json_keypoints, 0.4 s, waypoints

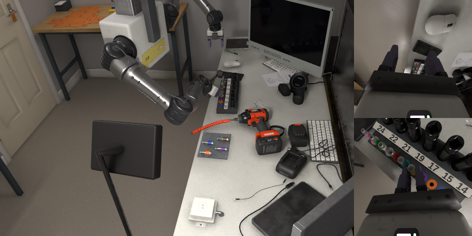R 353 174 56, 33 67 -67, 90 -44 0, 14. L 199 489 170, 0 0 -100, 95 32 0, 64. Base. Camera 993 -1182 1091, -45 64 -62, 86 49 -12
{"right": {"points": [313.9, 93.9, 136.4, 337.9, 181.4, 56.0, 368.4, 166.4, 56.0]}, "left": {"points": [199.3, 489.4, 289.9, 239.0, 502.6, 169.8, 159.5, 476.1, 169.9]}, "base": [0.0, 0.0, 0.000]}

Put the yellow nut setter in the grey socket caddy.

{"right": {"points": [313.7, 93.9, 131.8, 331.0, 184.7, 51.5, 375.0, 163.1, 51.4]}, "left": {"points": [198.7, 488.7, 289.5, 239.0, 502.6, 169.8, 159.9, 475.1, 169.3]}, "base": [0.1, -0.2, 0.001]}
